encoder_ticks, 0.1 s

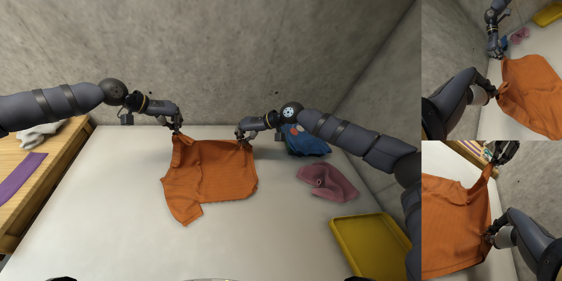R joints 68 46 -79 87 105 -45 -44, 576 -130 139, 6 16 -99, 34 93 17, 0, tips 15 37 125, 21 52 126, 6 51 125, -13 47 122, -27 49 109. L joints 96 51 -104 99 119 -38 -37, 548 127 234, 6 -16 -99, -35 92 -17, 0, tips 11 -48 122, 22 -49 125, 5 -52 128, -13 -47 121, -28 -49 109. Torso joints 723. Base. Head 0 49. Camera 129 0 651, 66 0 -75, 0 -100 0
2817,2569,1145,3036,3248,1536,1551,0,15,37,125,21,52,126,6,51,125,-13,47,122,-27,49,109,3143,2632,860,3176,3398,1612,1632,0,11,-48,122,22,-49,125,5,-52,128,-13,-47,121,-28,-49,109,723,0,0,2048,2048,2602

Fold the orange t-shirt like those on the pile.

2827,2584,1145,3069,3237,1534,1579,0,21,76,104,19,28,115,5,40,119,-13,47,122,-28,49,109,3177,2653,839,3225,3357,1631,1710,0,19,-78,104,18,-28,115,5,-36,120,-13,-47,121,-28,-49,109,723,0,0,2048,2048,2602
